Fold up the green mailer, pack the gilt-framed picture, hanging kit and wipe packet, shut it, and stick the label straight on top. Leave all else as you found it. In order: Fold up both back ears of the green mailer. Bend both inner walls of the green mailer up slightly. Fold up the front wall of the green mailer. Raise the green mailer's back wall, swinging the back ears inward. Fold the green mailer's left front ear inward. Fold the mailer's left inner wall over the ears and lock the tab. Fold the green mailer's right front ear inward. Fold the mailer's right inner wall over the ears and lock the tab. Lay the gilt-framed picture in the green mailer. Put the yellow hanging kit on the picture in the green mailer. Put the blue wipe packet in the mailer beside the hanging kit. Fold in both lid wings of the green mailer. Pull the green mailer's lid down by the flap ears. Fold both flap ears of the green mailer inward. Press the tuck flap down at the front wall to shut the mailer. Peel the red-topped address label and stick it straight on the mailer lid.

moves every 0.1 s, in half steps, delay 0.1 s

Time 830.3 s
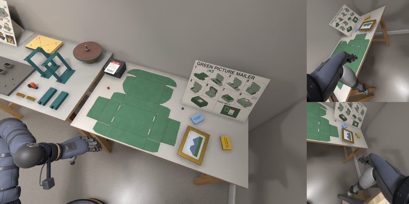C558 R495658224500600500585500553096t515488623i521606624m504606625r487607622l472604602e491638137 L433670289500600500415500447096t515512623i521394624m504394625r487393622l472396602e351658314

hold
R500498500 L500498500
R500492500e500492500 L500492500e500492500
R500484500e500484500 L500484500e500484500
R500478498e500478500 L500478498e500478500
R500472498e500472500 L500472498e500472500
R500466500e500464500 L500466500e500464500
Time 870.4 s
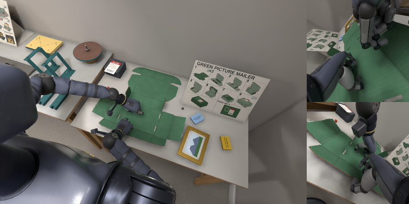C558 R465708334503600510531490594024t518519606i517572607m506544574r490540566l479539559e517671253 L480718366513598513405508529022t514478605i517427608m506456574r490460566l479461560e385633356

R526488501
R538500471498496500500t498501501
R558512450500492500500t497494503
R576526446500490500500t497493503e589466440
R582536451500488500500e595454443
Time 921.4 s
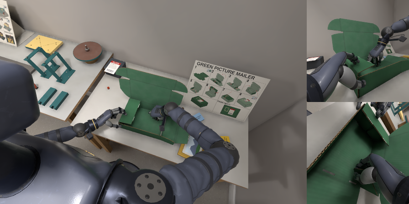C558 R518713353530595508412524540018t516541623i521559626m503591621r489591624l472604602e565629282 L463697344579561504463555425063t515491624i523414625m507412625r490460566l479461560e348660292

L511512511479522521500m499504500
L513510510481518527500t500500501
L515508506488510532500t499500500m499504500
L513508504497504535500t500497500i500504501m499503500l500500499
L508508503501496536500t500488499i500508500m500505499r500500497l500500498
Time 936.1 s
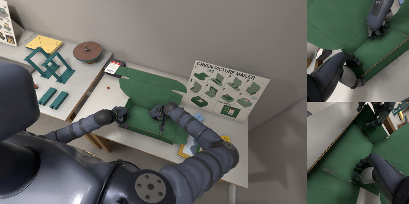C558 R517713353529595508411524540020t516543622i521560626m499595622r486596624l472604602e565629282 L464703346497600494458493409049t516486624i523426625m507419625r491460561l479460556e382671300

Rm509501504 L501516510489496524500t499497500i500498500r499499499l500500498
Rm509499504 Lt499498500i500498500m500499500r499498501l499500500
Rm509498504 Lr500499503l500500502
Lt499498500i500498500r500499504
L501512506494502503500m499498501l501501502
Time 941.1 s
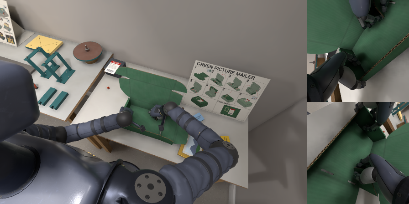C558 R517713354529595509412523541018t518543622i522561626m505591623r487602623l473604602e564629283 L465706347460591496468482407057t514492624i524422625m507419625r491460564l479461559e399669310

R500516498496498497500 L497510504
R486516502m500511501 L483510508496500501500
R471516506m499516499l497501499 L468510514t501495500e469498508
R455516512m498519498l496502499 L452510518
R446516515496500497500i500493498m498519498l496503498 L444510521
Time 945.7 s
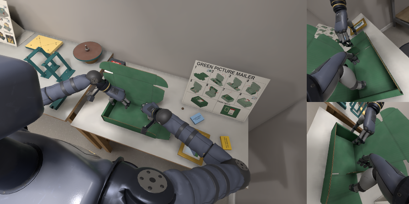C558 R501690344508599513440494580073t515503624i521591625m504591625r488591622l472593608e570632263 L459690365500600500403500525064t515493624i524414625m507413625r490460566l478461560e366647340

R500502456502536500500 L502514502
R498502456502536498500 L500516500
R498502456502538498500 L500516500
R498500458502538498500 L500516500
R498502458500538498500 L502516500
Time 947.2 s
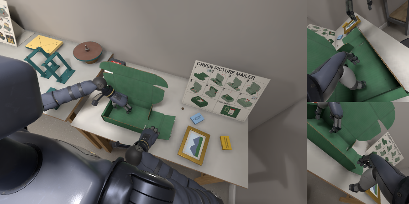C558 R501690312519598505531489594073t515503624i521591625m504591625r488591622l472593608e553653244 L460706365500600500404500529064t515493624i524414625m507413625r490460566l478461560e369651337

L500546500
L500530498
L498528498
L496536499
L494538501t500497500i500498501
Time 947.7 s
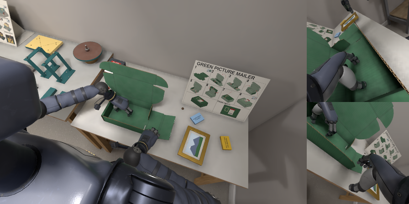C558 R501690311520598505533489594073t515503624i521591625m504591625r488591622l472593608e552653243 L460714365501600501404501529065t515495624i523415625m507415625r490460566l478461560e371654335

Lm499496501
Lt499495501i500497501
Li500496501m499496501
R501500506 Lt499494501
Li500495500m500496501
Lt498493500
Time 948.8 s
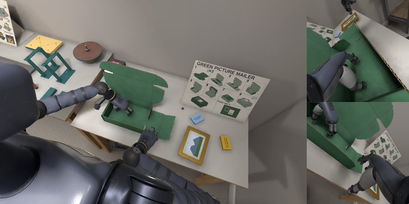C558 R501690310520598505533489594095t515491624i523603625m506601626r489548599l477556605e552654243 L460714365501600501404501529066t516495624i524414625m506413625r490460566l478461560e372654335

Rr501497482l500493465
Rl499502485 Li499494501
Rr500500498l501501496 Li499496500
R500520498t500512502i500492501m500491500r500501496l501501498 Lt499493500i500501500m500501500r500500499
R496556484500500500500t500515502i500488501m500488500 Lt499487499i500506499m500506499r500500498l501500498
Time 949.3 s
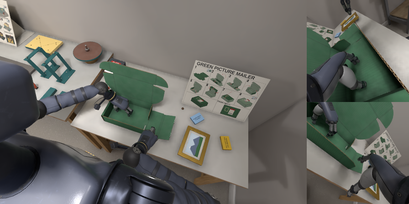C558 R501691310520598505533489594096t515490623i524603625m506604625r490540569l479539561e552654243 L460714365501600501404501529067t516495625i523412626m506414625r490460566l478461560e372654335

R496578486502500500500i500487500m500488500l500500499 Lt500477498i500511500m500511499r500500497
R501580504504498499500t500502501i500499500m500499500r500500499l500500499 Lt500473498i499512500m500511499r500500497l501500497
R508558527504500499500t501520501i500488501m500486499r500500497l500500498e497502506 Lt500478499i499510500m500505500r500500497
R514530543t500512499i500485500m500483500r500500499l501500500e501502522 Lt500484499i499508500m500497500r500500497l500500498
R515508552498500502500t500502497i500494499m500494500l500500501 Lt500489500i500506500m500494501r500500497l500500498
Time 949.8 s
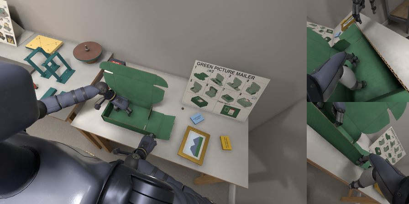C558 R501707312521597508532486594054t515514626i524583626m506583625r490540565l479539559e551654241 L460714365501600501404500529060t516493624i524413625m506423624r491460562l479461556e372654335

R513498553494500503500t500488498i500507499m500507500r500500501l500500501 Lt499492500i500505500m500494501r500500497l500500498
R505492556492500503500m500511500 Lt499494500i500504500l500499498
R494490563490500503500t500494500m500509500 Lt499495501i500503501m500495501r499499499
R480490565488500504500i500504500m500503500 Lt499496501i500502501r499498500l500499500
R470488562488500504500 L492538497r499499502l500500501
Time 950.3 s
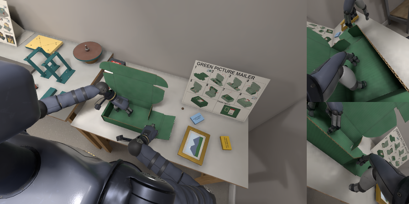C558 R501705324519598502533492594072t515503624i523589625m506592625r490540566l479539560e549656249 L461714365501600501404500529063t516494624i524413625m506419625r490460559l479460554e372654335

R458490552488498504500i501503500m500499500e464520561 Lt499497500r500499503l500501502
R449494541492498503500e459520556 Lm500496500r500500503l501501502
R443496526494500503500m500499500e453520543 Ll501501502
R441500512e451520529 Li499500500r500500502
R443502497 Lt499497500l500500501
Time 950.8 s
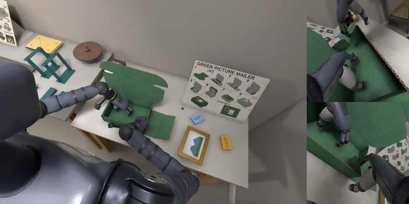C558 R489703334516599494533500595074t515503624i524592625m506591625r490540566l479539560e539662264 L461714365501600500404501529065t516494624i524414625m506415625r490459562l479461556e372654335

R450502486 Ll500500501
R459502479 Lm500499501r500500501l500500501
R470502474i500499500
R483502478i500498500
hold
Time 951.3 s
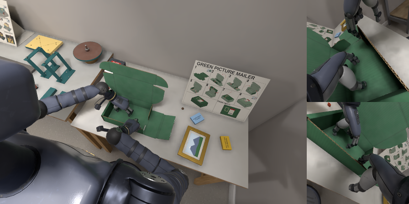C558 R477703328516599495533500595074t515503624i524593625m506591625r490540566l479539560e530666264 L461714365501600501404501529065t516494624i524414625m506415624r490459564l479461558e372654335

Ri500497500
Ri500496500 Lt499497501
hold
R508500511t500505500i500498500
R518492526
R529476535
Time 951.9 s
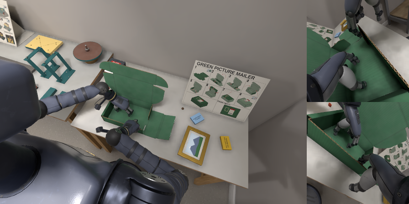C558 R478703328516599494532500595071t515505624i524592625m506591625r490540566l479539560e529666264 L461714365501600501404501529065t516494624i524414625m506415625r490459564l479461558e372654335

R534456530t499500500i500497501m500499500e523486523
R543444519500500502500t500511500i500491501m500493500r500500499l500500499e536480513
R556446509503500506500t502529496i499483500m500485498r500500497l500500497e551476491
R574462496504500514500t504544488i498476497m500477495l501500497e573466458
R590484482507500521500t500491500i500502499m500501500r500500501l500500501e595452423
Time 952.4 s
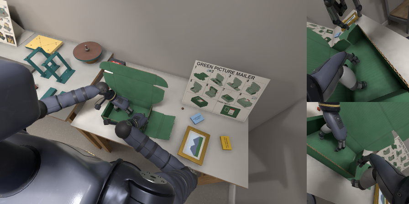C558 R489690332513599496532499595037t516526623i523578625m506580624r490540564l478539558e538662266 L461714365501600501404501529065t516494624i524414625m506415625r490459564l479461558e372654335

R600496475507500525500m500509502l500500502e606432399
R603500472508500527500i501512501m500511503e605410393
R602500474510500527500r500500501e597388396
R599502473510500527500
R597512473508500527500
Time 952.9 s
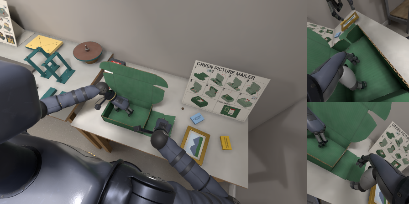C558 R515689324490599504532500595058t515511624i523584625m506584625r490540566l478539559e564642242 L461714365501600501404501529065t516495624i524414625m506415625r490459564l479461558e372654335

R593532472508500527500
R581552473510500527500
R565570475509500525500
R544562482507500519500
R519534493
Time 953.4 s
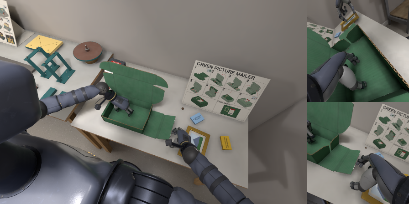C558 R536701316465593512532500595059t515510624i523584625m506584625r490540566l478539559e574615225 L461714365501600501404501529065t516495624i524414625m506415625r490459564l479461558e372654335

hold
hold
hold
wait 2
R501500504
hold
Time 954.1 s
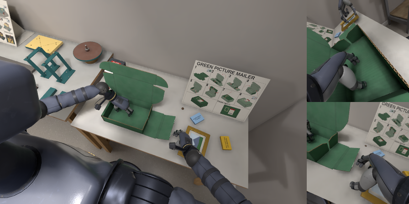C558 R536702315465593512532500595059t515510624i523584625m506584625r490540566l478539559e574615225 L461714365501600501404501529065t516495624i524414625m506415625r490459564l479461558e372654335

hold
hold
hold
Re490514485
Re482526474
Re478530471
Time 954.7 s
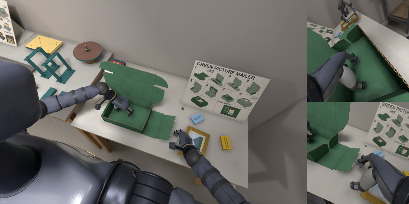C558 R536702315465593512532500595059t515510624i523584625m506584625r490540566l478539559e573616224 L461714365501600501404501529065t516495624i524414625m506415625r490459564l479461558e372654335

Re474534471
Re470538470
Re466542468
Re460546469
Re453550468
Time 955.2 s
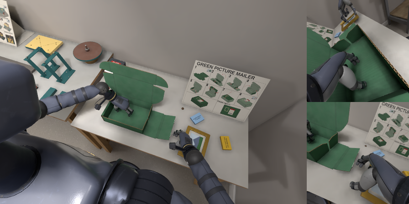C558 R536702315464593512532500595059t515510624i523584625m506584625r490540566l478539559e564628214 L461714365501600501404501529065t516495624i524414625m506415625r490459564l479461558e372654335

Re445556469
Re436562472
Re428564477
Re427560483
Re453538492
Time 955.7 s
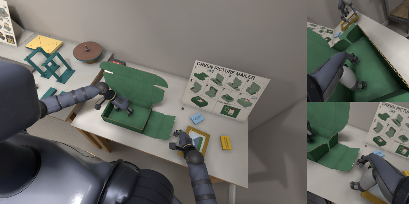C558 R536702315464593512532500595059t515510624i523584625m506584625r490540566l478539559e551640209 L461714365501600501404501529065t516495624i524414625m506415625r490459564l479461558e372654335

hold
hold
R499526504501500504500
R497548504501500506500
R495552505501500508500
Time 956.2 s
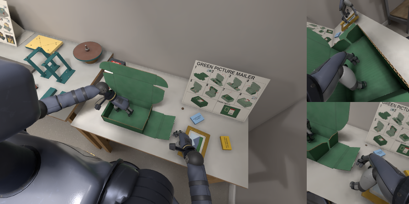C558 R536707315462592513532500595059t515510624i523584625m506584625r490540566l478539559e544646208 L461714365501600501404501529065t516495624i524414625m506415625r490459564l479461558e372654335

R493542507503500508500
R487524508503500508500
R483502510503500508500
R483488512501500510500
R485484510502500512500
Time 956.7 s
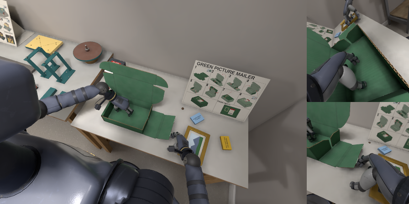C558 R532710316455588515532500595059t515510624i523584625m506584625r490540566l478539559e544647209 L461714365501600501404501529065t516495624i524414625m506415625r490459564l479461558e372654335

R483484510504500514500
R481488511506500515500i501501500
R476498513504500516500
R472510516504500514500
R470518518503500510500
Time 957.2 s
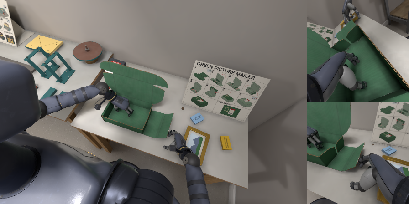C558 R527708318445582519533500595059t515510624i524584625m506584625r490540566l478539559e545646210 L461714365501600501404501529065t516495624i524414625m506415625r490459564l479461558e372654335

R472524516501500508500
R474522514501498504500
R478516513502498500500i501500501
R479500511504500497500
R481482511510502497500
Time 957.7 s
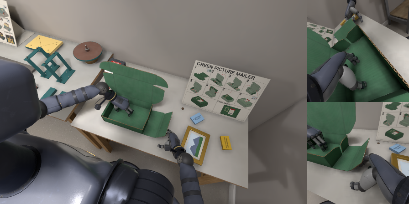C558 R519712321442579521532499595060t515510624i524585626m506584625r490540566l478539559e542651212 L461714365501600501404501529065t516495624i524414625m506415625r490459564l479461558e372654335

R479474509517504494500i500499500
R475474509525506493500
R467474510531508492500
R463476513533510494500
R462480515534512498500i502499499
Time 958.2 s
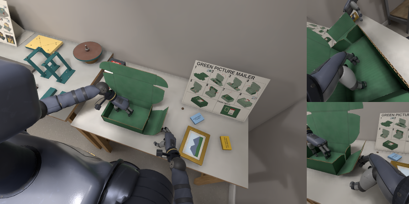C558 R513705323448575541537477590059t515510624i523584626m506584625r490540566l478539559e534652207 L461714365501600501404501529065t516495624i524414625m506416625r490459564l479461558e372654335

R462486517534510500500
R460490519536510497500
R458492522534510498500i501500500
R455492522528506496500
R456492522522502497500
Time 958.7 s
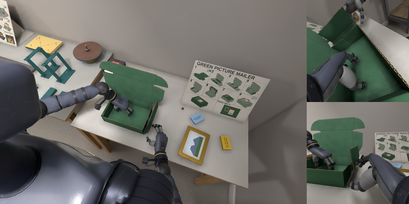C558 R503700327455559567545450574059t515510624i524583625m506584625r490540566l478539559e534653207 L461714365501600501404501529065t516495624i524414625m506416625r490459564l479461558e372654335

R462496521514498498500
R471500524506498499500
R479504525i500501501
R485506526i499501501
R492504519
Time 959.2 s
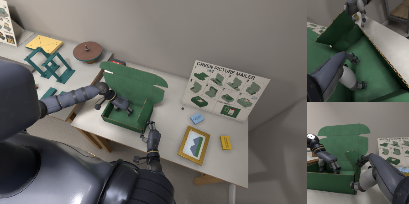C558 R495699332456553572544442569059t515510624i525585626m506584625r490540566l478539559e529658212 L461714365501600501404501529065t516495624i524414625m506415625r490459564l479461558e372654335

R497504510i499499500
hold
hold
R495500509501486494500t500498500i500499500m500501500
R492494513502472488500
R492496515499466490500
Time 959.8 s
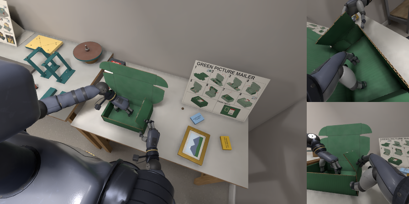C558 R494699333454553571540441570060t515510624i523586626m506584625r490540566l478539559e531658214 L461714365501600501404501529065t516494624i524414625m506415625r490459564l479461558e372654335

R490500515491464495500i501499499m500501500
R490504515486464498500
R488510516480466499500
R490514517474470499500i500501500m501497501
R492514517469472498500m501496501
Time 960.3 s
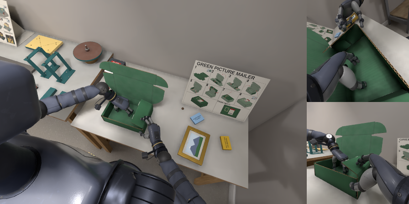C558 R491698335439560551514444582064t515508624i524585625m506589625r490540566l478539559e553650229 L461714365501600501404501529065t516495624i524414625m506416625r490459564l479461558e372654335

R492512517467476494500m500495500
R494512515468482490500m499494500
R491510511471490482500m499494500
R491508509475496475500
R491508507478502471500m498495500
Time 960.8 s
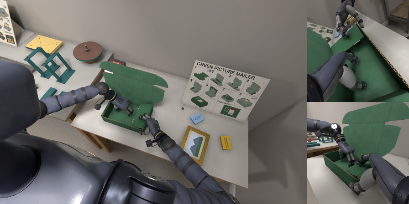C558 R489700337437575523495467594063t515508624i524585625m507586625r490540566l478539559e562643243 L461714365501600501404501529065t516495624i524414625m506415625r490459564l479461558e372654335

R497508508480506468500
R499508508480510468500
R499508508482514468500m499497500
R499508508484516468500
R499508508484516468500m499499500
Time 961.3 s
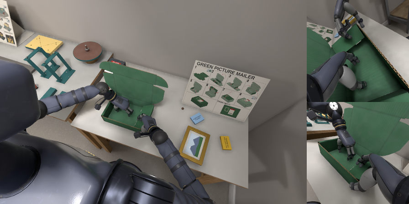C558 R488702337464593511496487599061t515508624i524585625m506583625r490540566l478539559e547658240 L461714365501600501404501529065t516494624i524414625m506415625r490459564l479461558e372654335

R501508510484516468500m499500500
R503508510484516468500m499501500
R503508508484516468500
R503508508486518470500m498501500
R505506507486520474500m498501500
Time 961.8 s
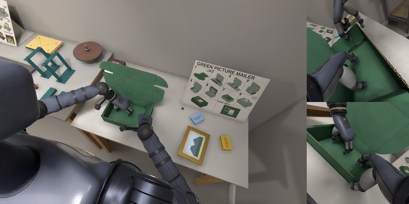C558 R489703338493600501508500600062t515508624i524585625m507584625r490540566l478539559e534666247 L461714365501600501404501529065t516494624i524414625m506415625r490459564l479461558e372654335

R505506505489520479500m498502500
R505504505494514487500
hold
hold
R503504506490508489500
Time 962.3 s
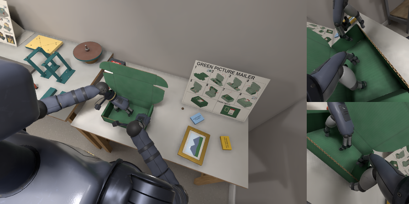C558 R490704337506600495520504598062t515508624i524585625m507585625r490540566l478539559e528668251 L461714365501600501404501529065t516494624i524414625m506415625r490459564l479461558e372654335

R501504508483514478500m498501500
R499502508480514474500
R503504508481510476500m497500500
R505504507481506478500m497499500
R507504505483504480500
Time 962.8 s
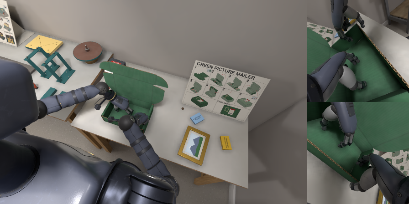C558 R489704338521596482529511595063t515508624i524585625m507587625r490540566l478539559e520670260 L461714365501600501404501529065t516494624i524413625m506415625r490459564l479461558e372654335

R508504503490504487500m497498500
hold
R508502503498502498500m497497500
hold
Rm496496500
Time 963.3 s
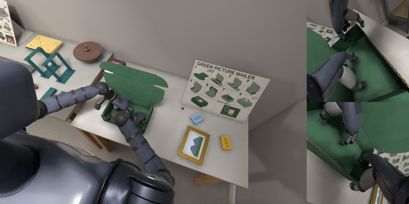C558 R489703338529592474532516594063t515508624i524585625m507588625r490540566l478539559e517670265 L461714365501600501404501529065t516494624i524414625m506415625r490459564l479461558e372654335

R508504503
R508510503498502500500m496495500
R508516503496500501500
R508522501
R508526501494500501500m497496500
R508524501
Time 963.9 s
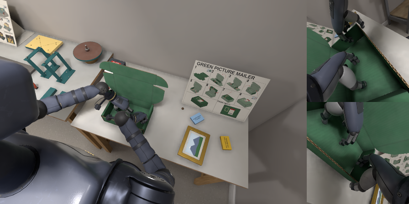C558 R489705338529592474531517594062t515508624i524585625m506584625r490540566l478539559e517670265 L461714365501600501404501529065t516494624i524413625m506415625r490459564l479461558e372654335

R508522501494500501500m498499501
R508526499m498500501
R508528499m498501501
R510528499m499502501r499501502
Rm499503500
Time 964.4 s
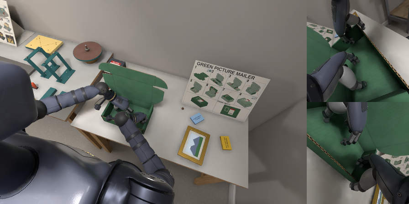C558 R489706338530592474530517594061t515508624i524585625m505582625r491540565l479539559e516670265 L461714365501600501404501529065t516494624i523413625m506415625r490459564l479461558e372654335

Rm500504500
hold
Rm500504500
Rm501503500r499502502
R510522499m501502501
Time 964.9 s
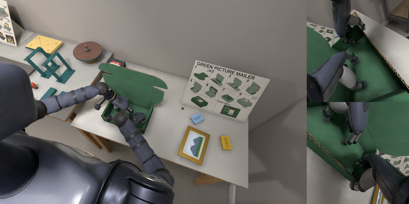C558 R489707338531591474530517594063t515508624i524585625m505586625r490539565l478539559e516670266 L461714365501600501404501529065t516494624i523413625m506414625r490459564l479461558e372654335

R506516499497502504500m501501501r499502503
R504510501497500504500
R504502501495496507500
R506494501495490511500m501499499r500501502 L492534499
R504478501500484518500m501498499 L490514499
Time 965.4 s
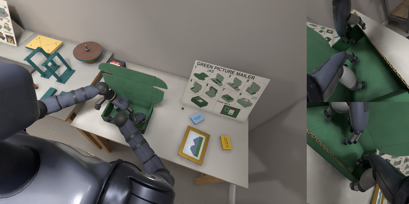C558 R489706338531591474528518594063t515508624i524585625m506587626r489541567l478539559e516670265 L461714365501600501404501529065t516494624i524414625m506415625r490459564l479461558e372654335

R498464502505482526500 L490486499
R492452503512486527500r501500499 L490448501l500500501
R492446499518492526500 L490410503t500501500r500500502l500500502
R496446497519500524500r500499499e523496473 L486394502
R502450498519504522500r500499499e521496475 L480394503500496500500
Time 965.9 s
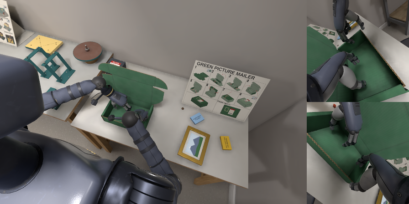C558 R488695339513598486514512598062t515508624i524585625m507586625r490541567l478539559e523669260 L458701365500600500404500529063t515492625i523414625m506414625r490459565l478461559e368651337

R524458495514502516500r500499499e533492471 L458410506498486500500
R547466492508496511500 L432428507498476500500
R565472487503492506500 L412448504498468500500r500501500
R573476484498488502500 L404460503500464500500
R577480484496488501500 L402466503500462500500
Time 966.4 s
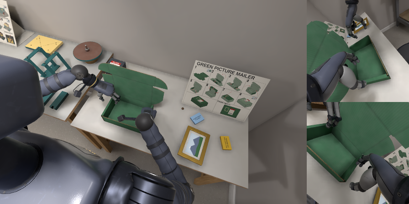C558 R498685337502600495510505599062t515508624i524585625m507586625r490540566l478539559e533666253 L442680367500600500400500510064t515493625i523414625m506414625r490460566l478461560e352642336

R579480486496488501500 L404466503498460500500
R579480486496488503500 L404466505498460500500
R579480486498488502500 L402466505500462502500
R579480486498488502500 L402466503500462502500
R579480486496488501500 L402466503500462500500
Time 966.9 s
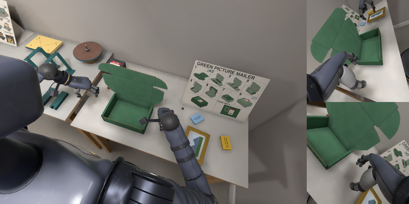C558 R521678333501600492497508600062t515508624i524585625m507586625r490540566l478539559e553653243 L413670368500600500405500470064t515493625i523414625m506414625r490460566l478461560e322617321

R579480484496488501500 L402466503500462500500
R573482486496488501500 L410468504498466500500e472304473
R547488492 L446478503498478500500e496374488
L480492505
R502502500500500500500
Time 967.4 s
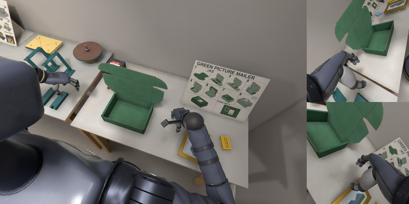C558 R536674329501599490490510599062t515508624i524585625m507585625r490540566l478539559e562643237 L396663368500600500415500448064t515493625i523414625m506414625r490460566l478461560e316582315

hold
R498500500 L498500500
hold
hold
L500500498
